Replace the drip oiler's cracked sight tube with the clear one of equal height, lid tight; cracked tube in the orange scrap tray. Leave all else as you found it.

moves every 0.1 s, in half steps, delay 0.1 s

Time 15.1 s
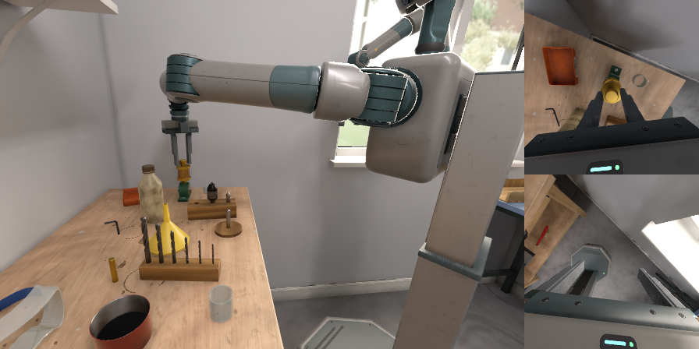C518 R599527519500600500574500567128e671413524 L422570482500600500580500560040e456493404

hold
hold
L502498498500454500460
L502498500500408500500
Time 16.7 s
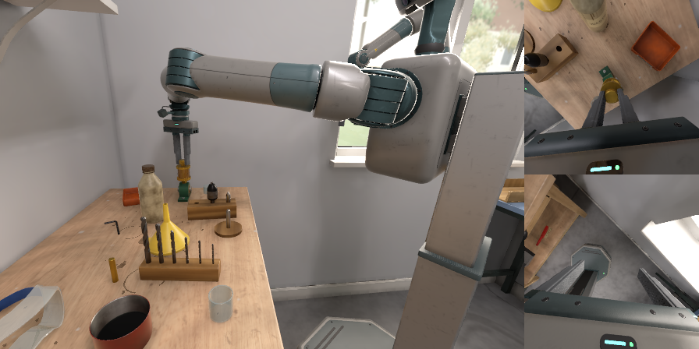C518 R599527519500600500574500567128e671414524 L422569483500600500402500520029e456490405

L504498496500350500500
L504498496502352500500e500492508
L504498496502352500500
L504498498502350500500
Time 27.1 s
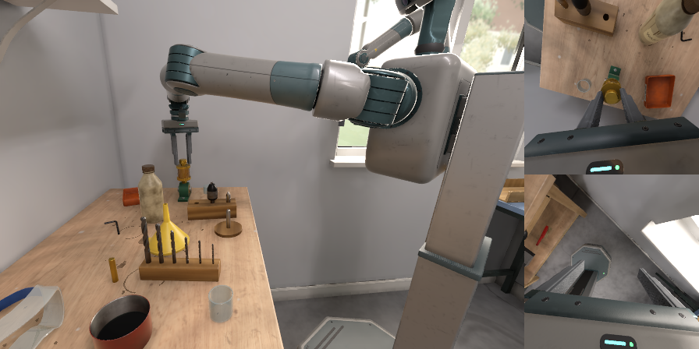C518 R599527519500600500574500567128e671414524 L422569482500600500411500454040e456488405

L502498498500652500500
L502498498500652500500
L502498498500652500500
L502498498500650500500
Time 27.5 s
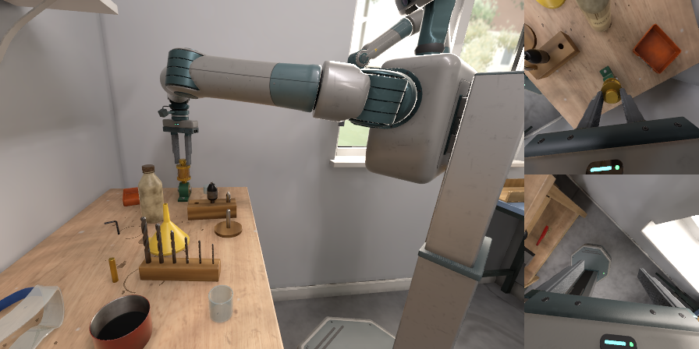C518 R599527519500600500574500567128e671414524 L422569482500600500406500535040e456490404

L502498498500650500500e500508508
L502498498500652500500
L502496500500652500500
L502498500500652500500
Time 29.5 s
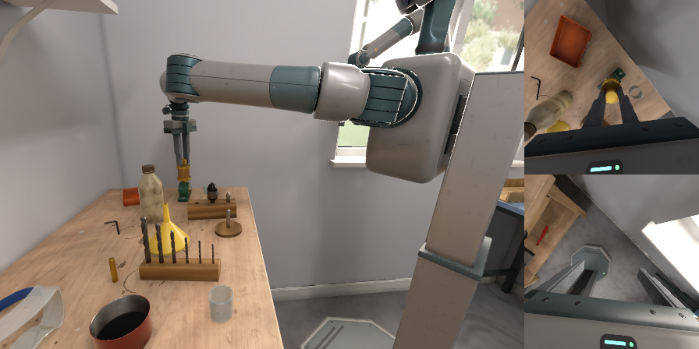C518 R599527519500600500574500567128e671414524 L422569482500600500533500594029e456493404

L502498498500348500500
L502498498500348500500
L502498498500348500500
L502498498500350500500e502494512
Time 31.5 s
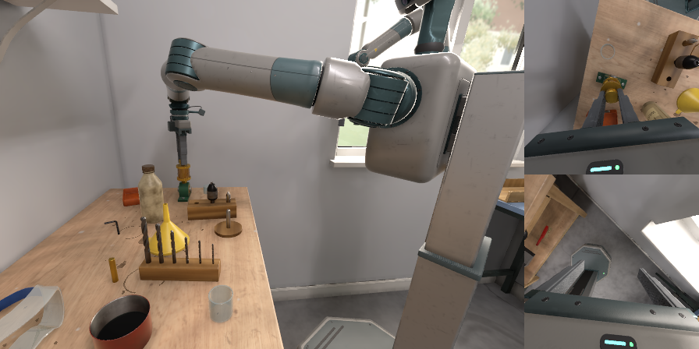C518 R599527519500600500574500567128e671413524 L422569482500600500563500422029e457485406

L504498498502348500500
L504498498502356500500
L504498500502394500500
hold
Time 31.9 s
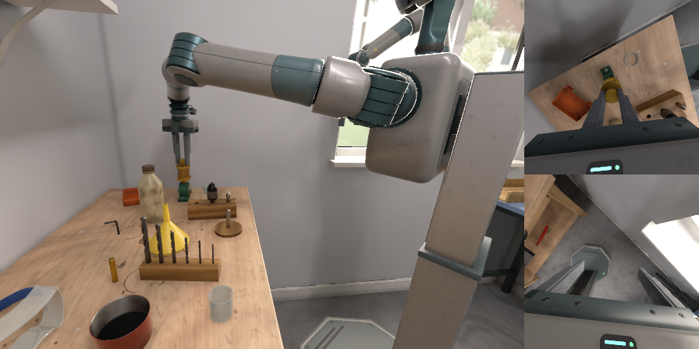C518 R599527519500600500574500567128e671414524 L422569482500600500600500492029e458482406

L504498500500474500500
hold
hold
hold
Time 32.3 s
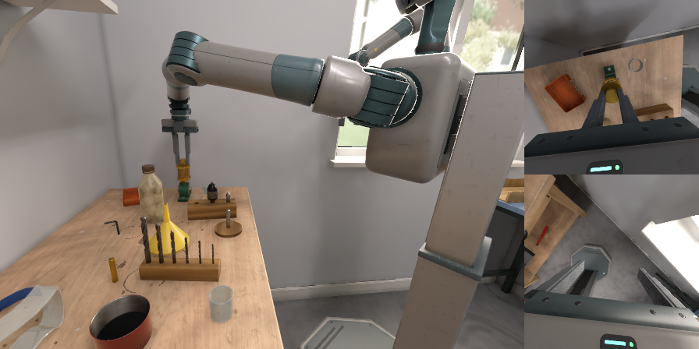C518 R599527519500600500574500567128e671414524 L422569482500600500600500509029e458482407

L504498498500546500512
L504498498500592500500
L504498500500630500500
L502498498500644500500
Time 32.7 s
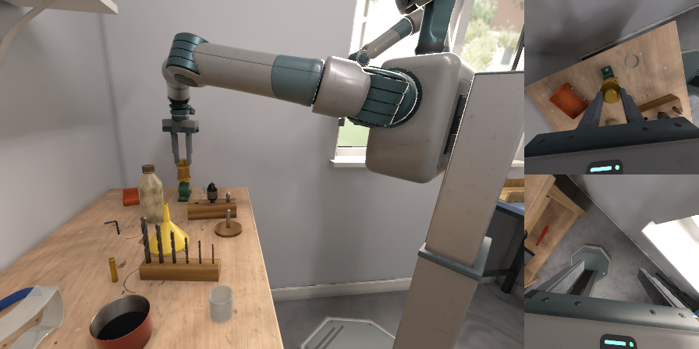C518 R599527519500600500574500567128e671414524 L422569482500600500598500481041e458482407

L502498498500648500500
L502498498500650500500e500512502
L502498498500650500500
L502496500502650500500
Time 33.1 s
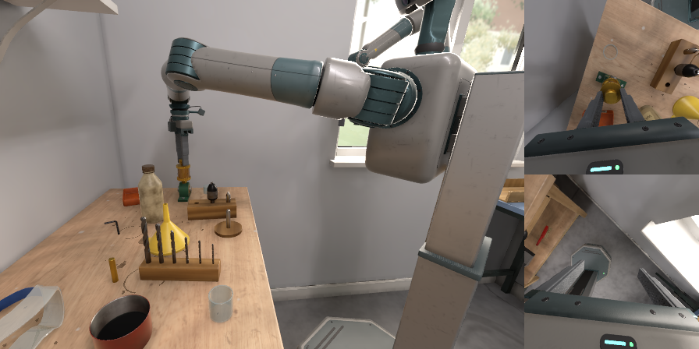C518 R599527519500600500574500567128e671414524 L422569482500600500554500416041e457485406

L502496500502650500500
L500498498502650500500
L502498498500650502500
L502498498500652502500
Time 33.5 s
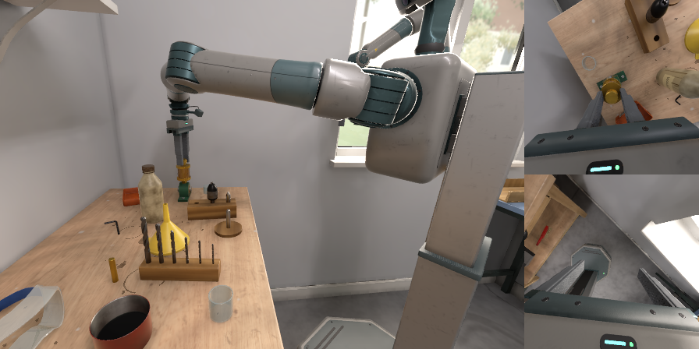C518 R599527519500600500574500567128e671414524 L422569482500600500474500403041e457487405

L502498498500652502500e500508504
L502498500500652500500
L502498500500650500500
L502498500500650500500
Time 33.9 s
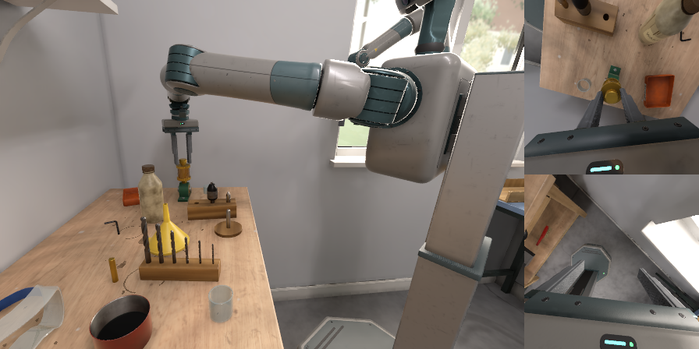C518 R599527519500600500574500567128e671414524 L422569482500600500411500454041e456488405

L502498498500650500500
L502498498500650500500
L504498498500652500500
L504498498500652500500e500508508
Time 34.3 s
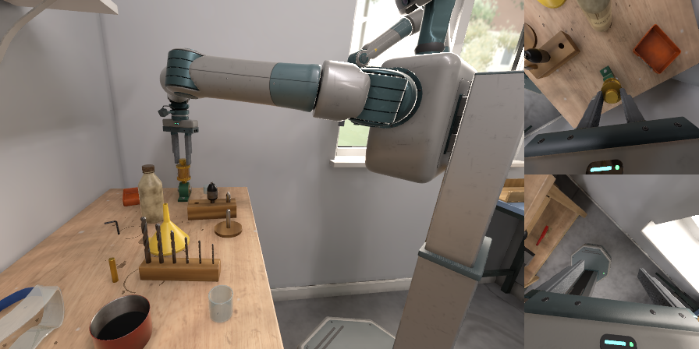C518 R599527519500600500574500567128e671414524 L422569482500600500406500534041e456490404

L502498498500652500500
L502496498500650500500
L502496498500650500500
L502498498500650500500
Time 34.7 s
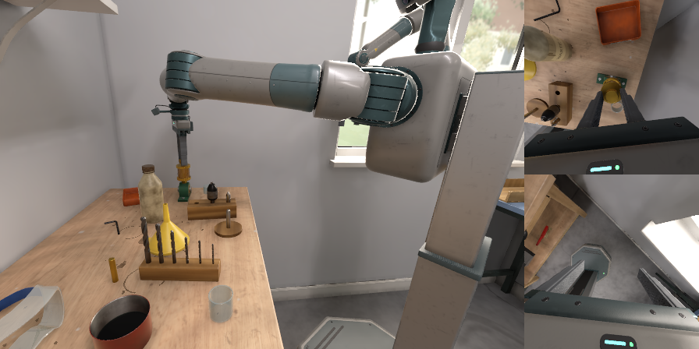C518 R599527519500600500574500567128e671413524 L422569482500600500462500593041e456491404

L502498498500650502500
L502498500500650502500e502502506
L502498500500652500500
L502496500500644500500
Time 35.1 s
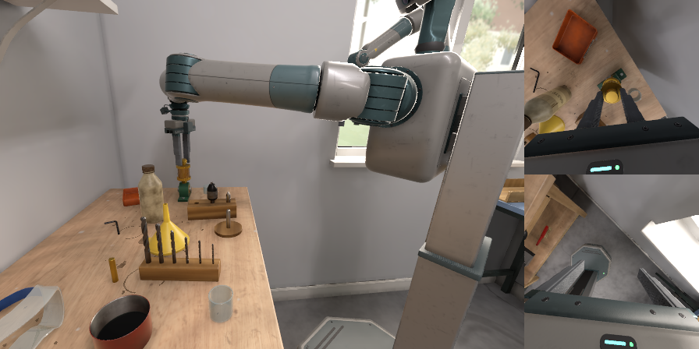C518 R599527519500600500574500567128e671413524 L422569482500600500543500590041e456492404

L502498498500606500500
hold
hold
hold
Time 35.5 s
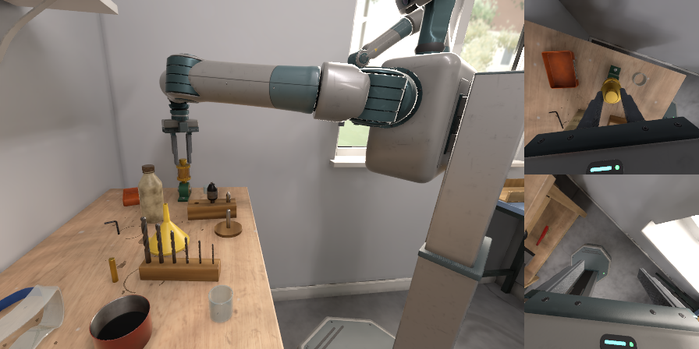C518 R599527519500600500574500567128e671413524 L422569482500600500584500555041e456493404

hold
hold
L504496500500458500460
L504496500500414500500
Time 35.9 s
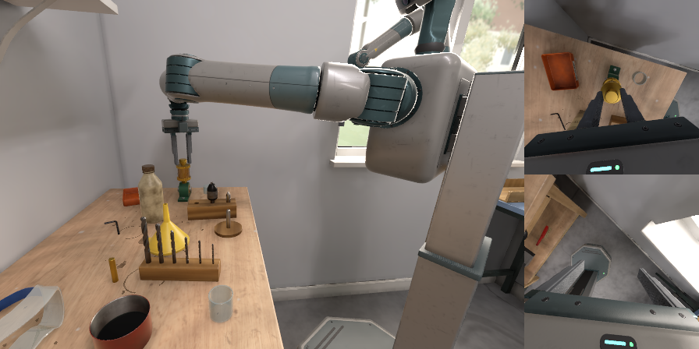C518 R599527519500600500574500567128e671413524 L422569482500600500584500554038e456493404

L504496500500380500500
L502496500500366500500
L502496498500360500500e502494510
L502496498500358500500
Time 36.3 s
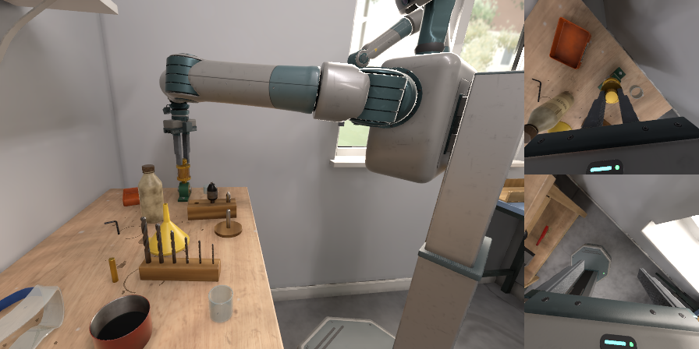C518 R599527519500600500574500567128e671413524 L422569482500600500545500589028e456493404

L502496498500358500500
L502496498500358500500
L502496498500358500500e502494512
L502496498500358500500
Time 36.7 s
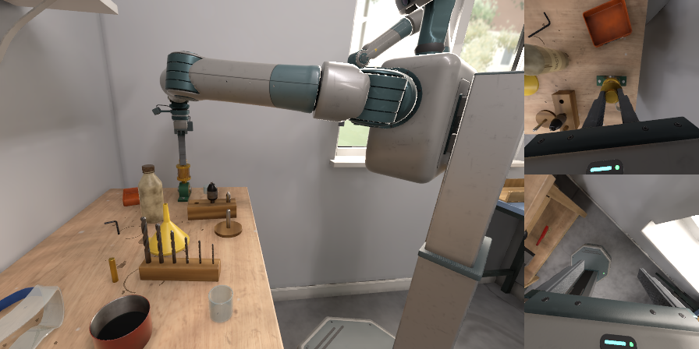C518 R599527519500600500574500567128e671414524 L422569482500600500460500592028e456492404

L502496498500358500500
L504496498500358500500
L504496498500358500500e504490508
L504496498500358500500
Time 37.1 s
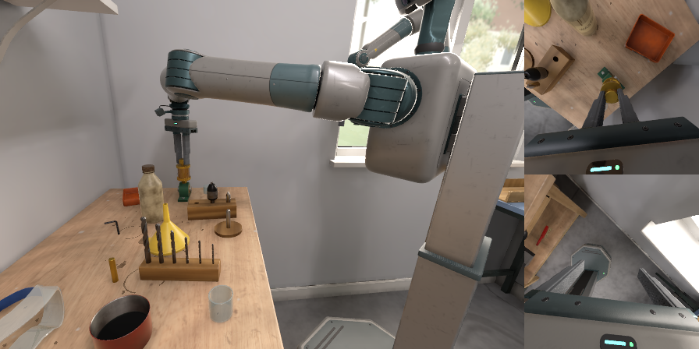C518 R599527519500600500574500567128e671414524 L422569483500600500411500546028e456490404

L504496498500358500500
L504496498500366500500
L504492498500402500500
L504488498500444500500
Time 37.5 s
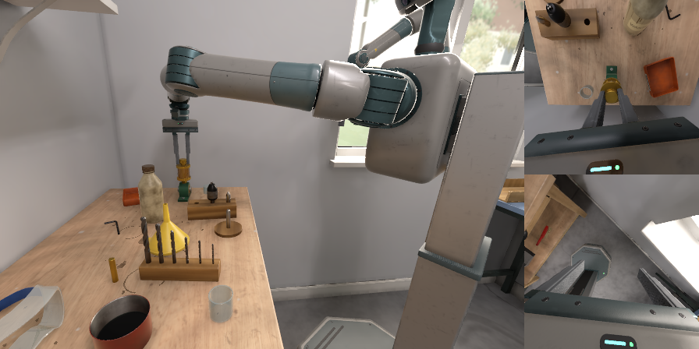C518 R599527519500600500574500567128e671414524 L422569482500600500407500463028e456489405

hold
L504490498
hold
hold
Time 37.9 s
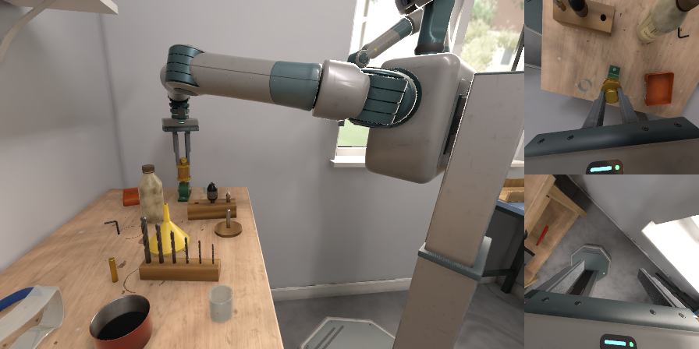C518 R599527519500600500574500567128e671414524 L422568482500600500414500448028e456488405

hold
L504480498500516500500
L506466496500532500500
L518450492500544500500
L534450486500550500500
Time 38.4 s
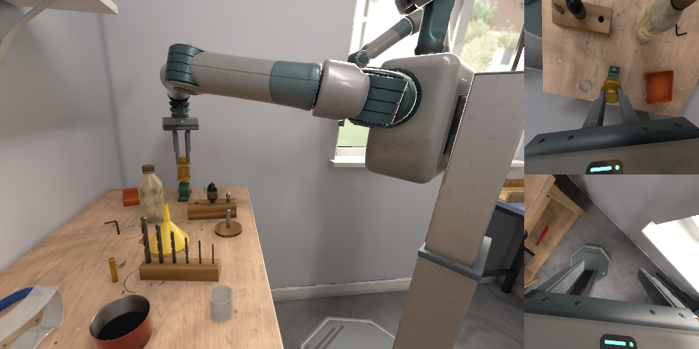C518 R599527519500600500574500567128e671414524 L422567482500600500412500452028e456487404

L562472474500552500500
L588506464500552500500e492492446
L602542458500552500500e490510444
L604568458500552498500e492520448
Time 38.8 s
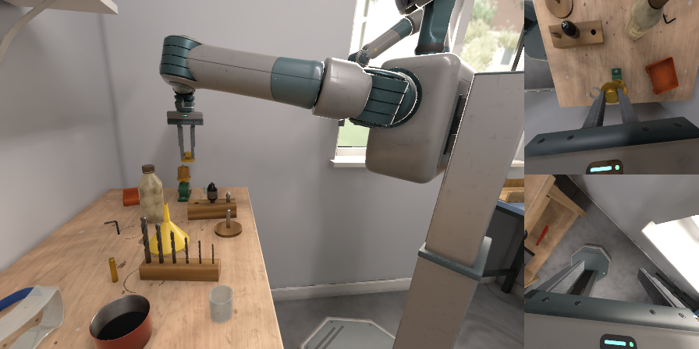C518 R599527519500600500574500567128e671414524 L430561479499600500402499481028e456484398

L598590460500554498500
L588604464500554498500
L574616470500552498500
L560622476500552498500
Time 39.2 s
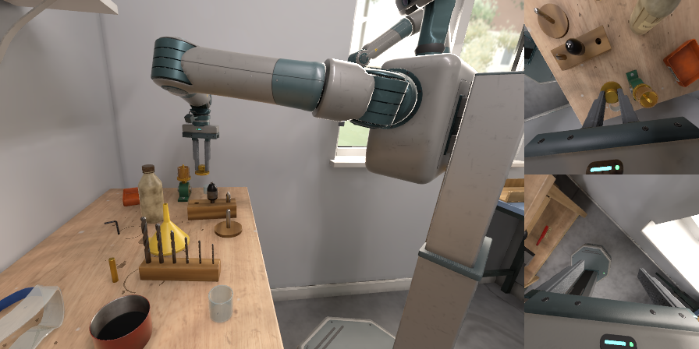C518 R599527519500600500574500567128e671414524 L445574473499600500401499510028e454489390

L542620482500552498500
L528608488500550500500e498552516
L516584494500536500500e500536516
L508556496e502524516
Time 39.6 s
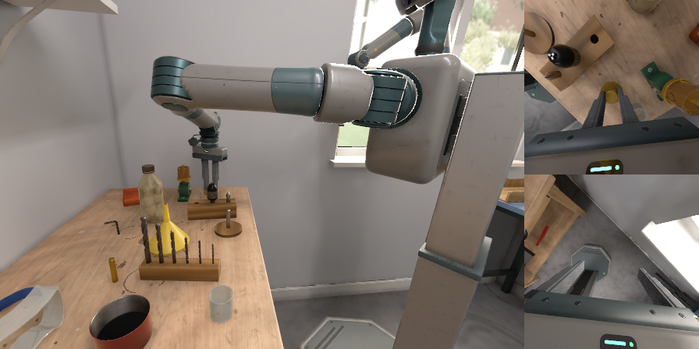C518 R599527519500600500574500567128e671414524 L453594470500600500408500538028e454498390

Re494500504 L504530498e500518510
hold
hold
hold
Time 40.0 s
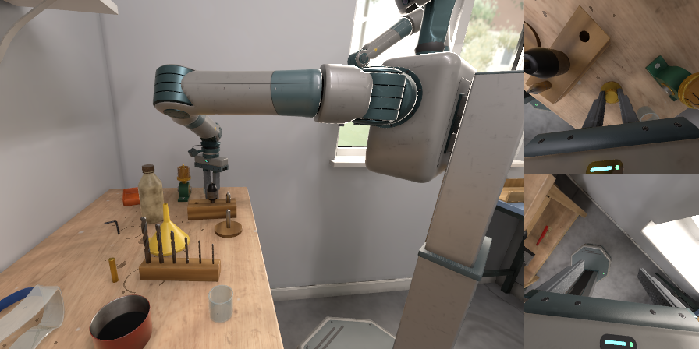C518 R599527519500600500574500568128e671413524 L453602470500600500411500546028e454501391

L502498500
hold
L502496500500502500540
L502484500498508502540
L500468498496520504540
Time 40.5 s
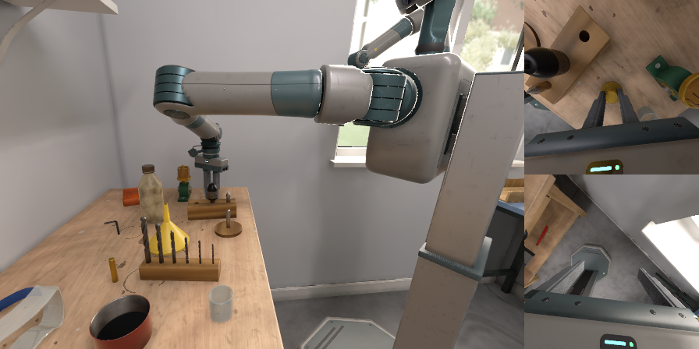C518 R599527519500600500574500567128e671414524 L453602470500600500411500546030e454501391

L492444500488544510500
L480426500482568514500
L466418506480586520500
L454416510480596524500e508442536
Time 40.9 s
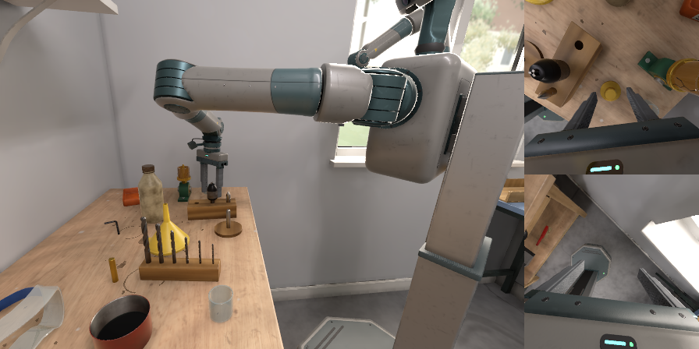C518 R599527519500600500574500567128e671414524 L452595470495600496422499563070e454497393

L442420516482600528500
L434424522484600532500
L426432526490600534500
L422438532494600534500
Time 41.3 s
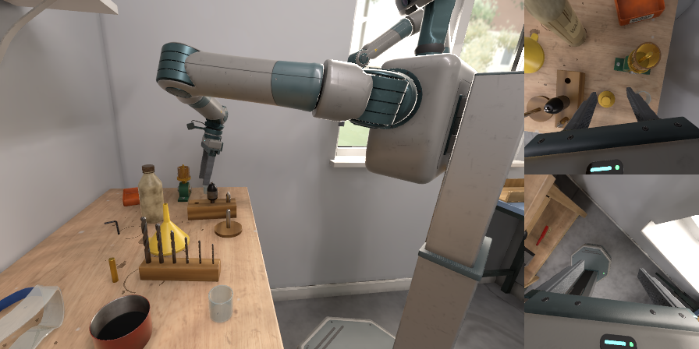C518 R599527519500600500574500567128e671414524 L443582472478597493466499594070e455488396

L416446536500600534500
L416456538504598534500e496490448
L420476540508596532500e496500442
L430496538510590530500
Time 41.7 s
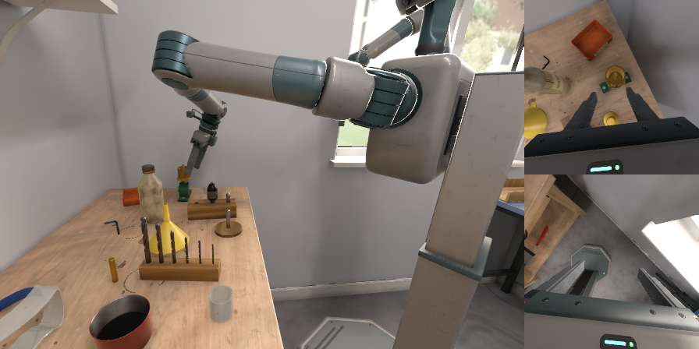C518 R599527519500600500574500567128e671414524 L430574478461591509520499598070e455485391

L452526526508564522500
L476544514506536512500
L492540506
L500524502502506502500
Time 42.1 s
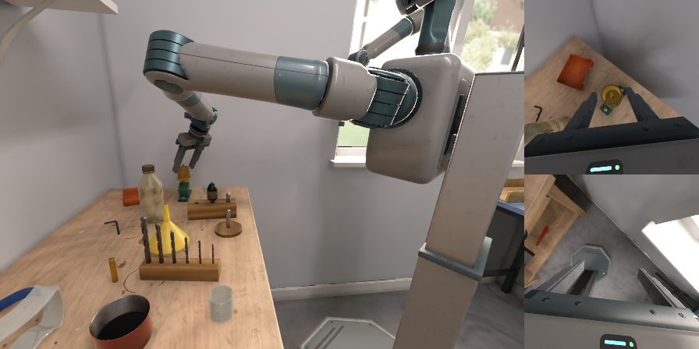C518 R599527519500600500574500567128e671414524 L421576483457585529557500582070e454488383

hold
hold
hold
hold
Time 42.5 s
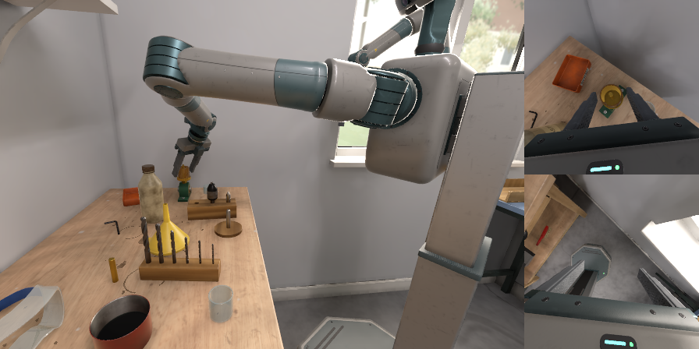C518 R599527519500600500574500567128e671414524 L421579483457585531559500581070e454490383

L502498500500500500473
hold
hold
hold
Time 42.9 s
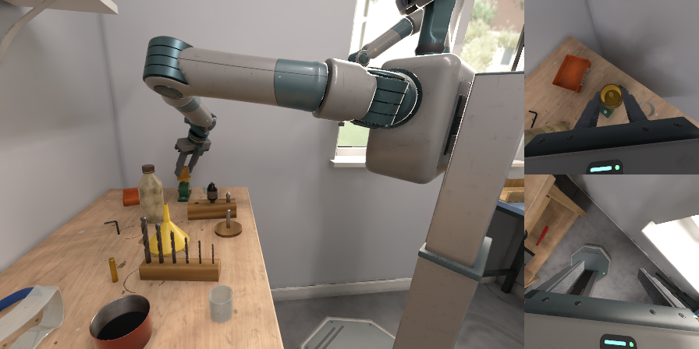C518 R599527519500600500574500567128e671414524 L421579483457585531559500581047e454490383

hold
L502494498500500500495
L502486498
L502466498
L502446500
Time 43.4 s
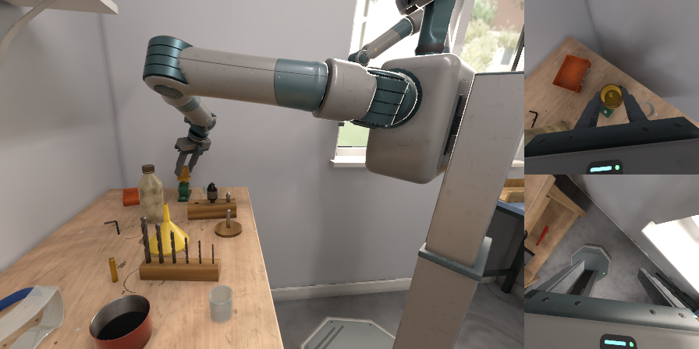C518 R599527519500600500574500567128e671414524 L421578483457585531559500581047e454489383

L504418500
L500400498500498500500
L484406494500494500500
L462430490500490500500e504470502
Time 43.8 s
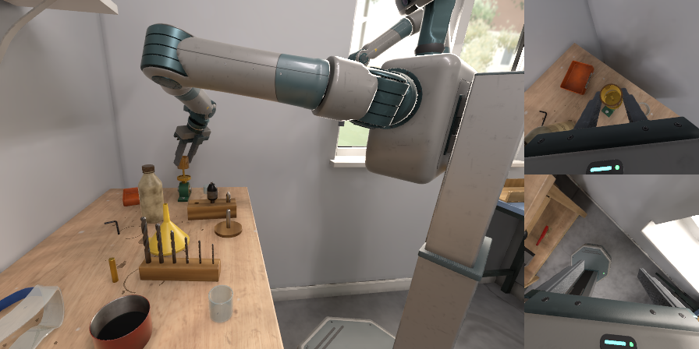C518 R599527519500600500574500567128e671414524 L420566483457585531558500581047e454485381

L432472484500484500500e502486508
L406508480500480500500
L390540474500476502500
L382556471500474502500
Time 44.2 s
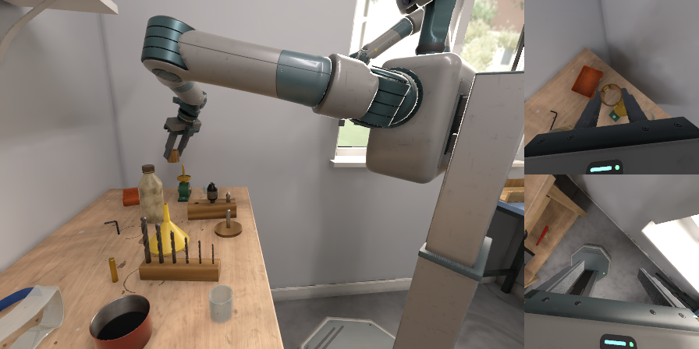C518 R599527519500600500574500567128e671414524 L409562481455585527551500586047e455482381

L384568472500474502500
L386574472500474502500
L390580472500472502500
L396584474500474502500
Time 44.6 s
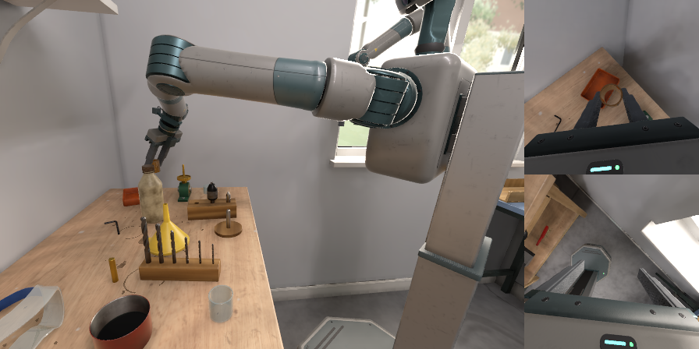C518 R599527519500600500574500567128e671414524 L390573477452585520538500592047e454488387

L414586478500476502500
L434582484500480502500
L460558488
hold
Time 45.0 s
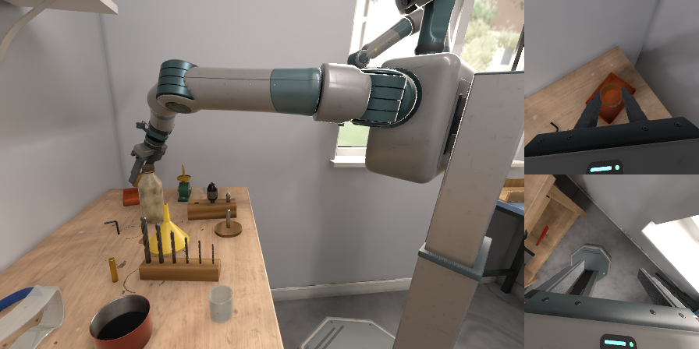C518 R599527519500600500574500567128e671414524 L377587473450585514526500596047e454498396

hold
hold
hold
hold
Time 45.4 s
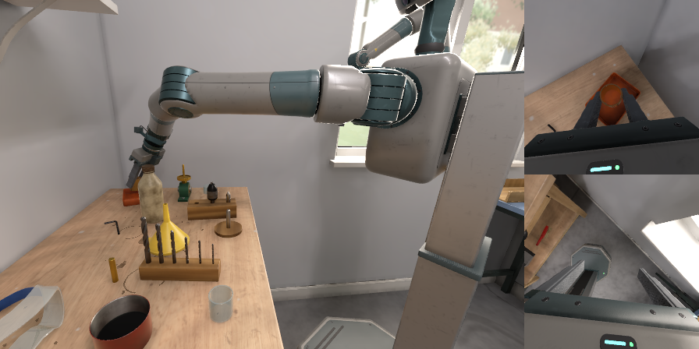C518 R599527519500600500574500567128e671414524 L375590473449585513525500597047e454501398

L504518500
L504538498
L504546496
L504542496
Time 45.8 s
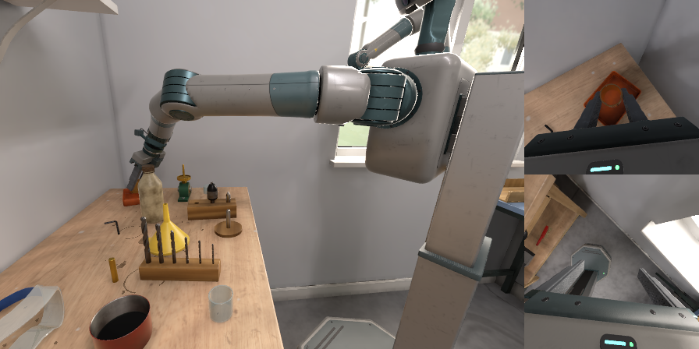C518 R599527519500600500574500567128e671414524 L375593473449585513525500597047e455503399

L504532498
L502524498
hold
hold
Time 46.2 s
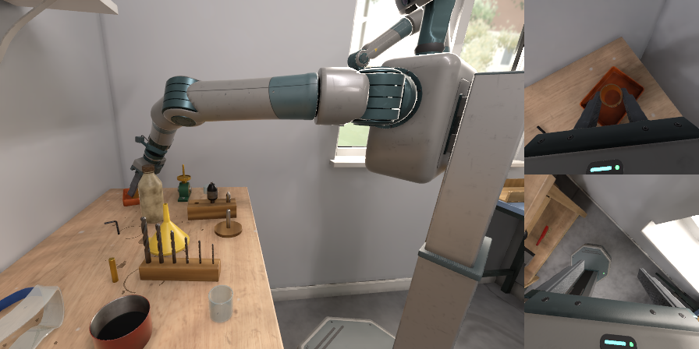C518 R599527519500600500574500567128e671414524 L375599472449585513525500597047e455506400

hold
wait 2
L504484500500500500513
L504466500
L504430498e496458492
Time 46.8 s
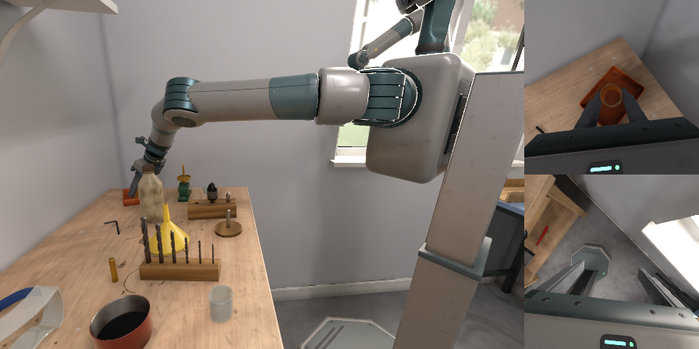C518 R599527519500600500574500567128e671414524 L375599472449585513525500597052e455507400

L506398494500500498500
L512374486498500494500
L522364478498502492500
L532364464498502490500
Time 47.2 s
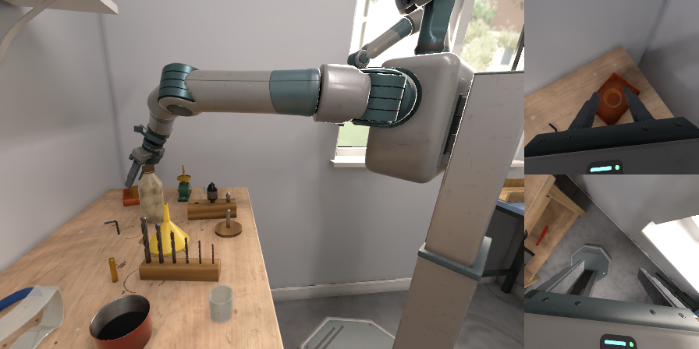C518 R599527519500600500574500567128e671414524 L376586472449585513525500597060e454498396

L544370450498502490500
L556382432498502490500
L568394418496502490500
L578412406496502490500e512456388
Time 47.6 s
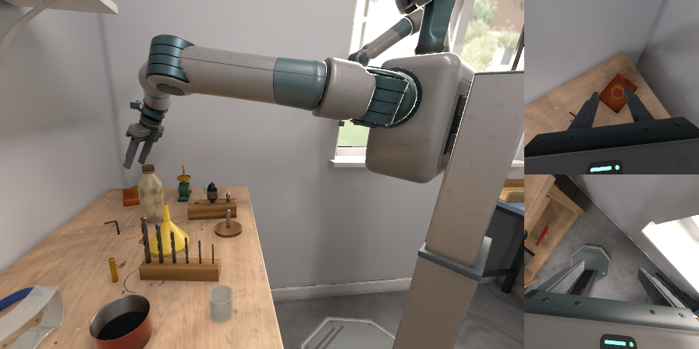C518 R599527519500600500574500567128e671414524 L381565465454588513526500597060e454487384

L586428398496502490500e516468384
L590446390496502490500e523480376
L594460386496502490500e527494374
L596472384496502490500e531508374
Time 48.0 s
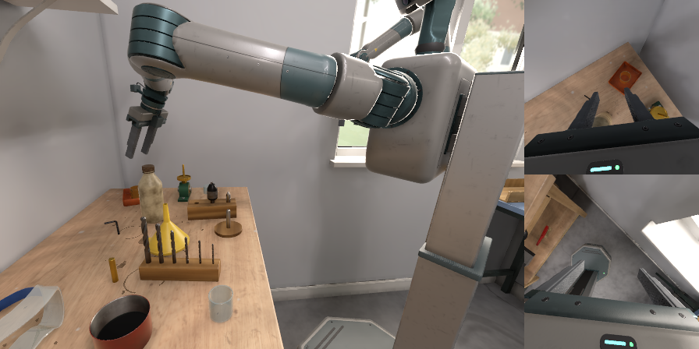C518 R599527519500600500574500567128e671414524 L394553450458590512527500596060e457481364

L599482382496502488500e535520376
L599492382496502488500e539530380
L599498380496502488500
L599506380496502490500
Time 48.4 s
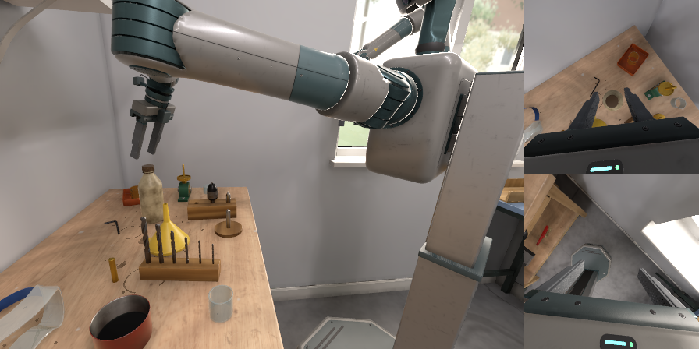C518 R599527519500600500574500567128e671414524 L407549434462592511528500596060e462483344

L599512380496502490500
L599518382496502490500
L599520382496502490500
L599524382496502490500
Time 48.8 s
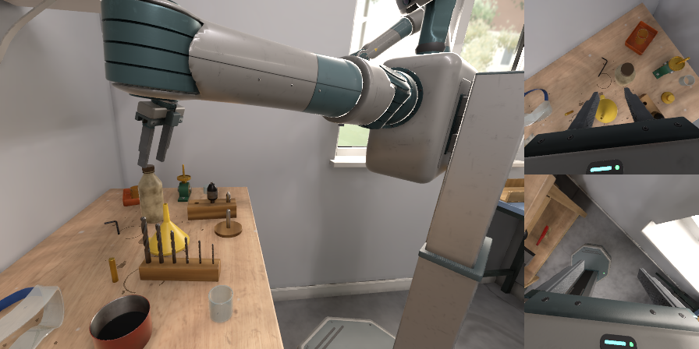C518 R599527519500600500574500567128e671414524 L424551413468594510530500595060e471492325

L596528384496502488500e578582406
L596534384496502488500e584588412
L596536384496502490500e592590418
L596540386496502490500e602594420
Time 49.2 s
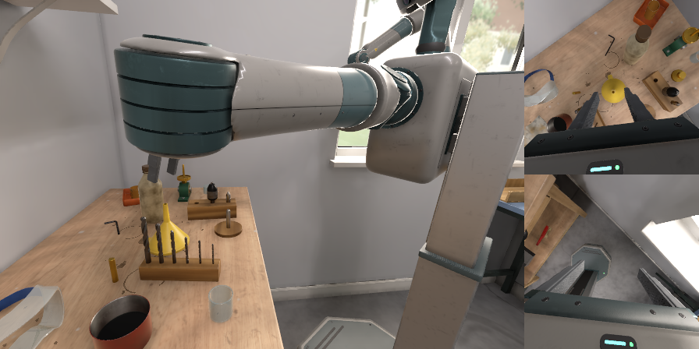C518 R599527519500600500574500567128e671414524 L438555394473596509531500595060e483506309

L594542386496502490500e610588426
L594548386496502490500e618570431
L594552386496502490500e628546431
L592554388496502490500e638518427
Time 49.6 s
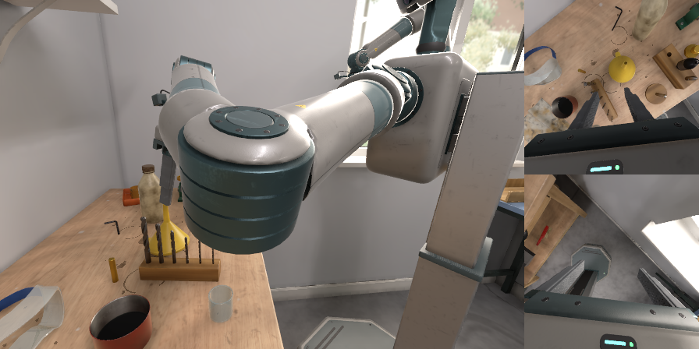C518 R599527519500600500574500567128e671414524 L453562376478597508533499595060e501520296

L590554388496502490500e644510433
L590558390494502490500e646514443
L588562392494502490500
L584572398496502490500e644492459
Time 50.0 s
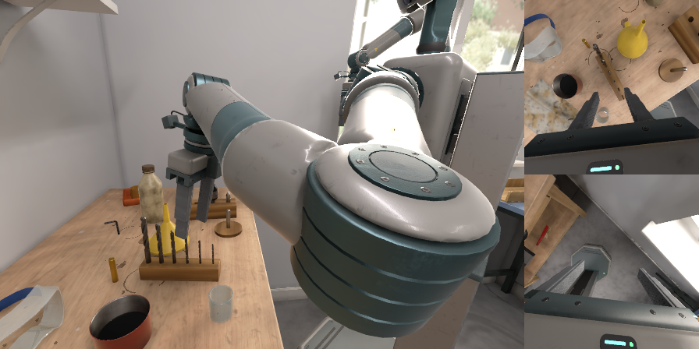C518 R599527519500600500574500567128e671414524 L467571359483598507534499594060e524524285

L580578406496502490500e636480465
L564580424496502492500e602460472
L548574446e566446480
L528552468e532452488
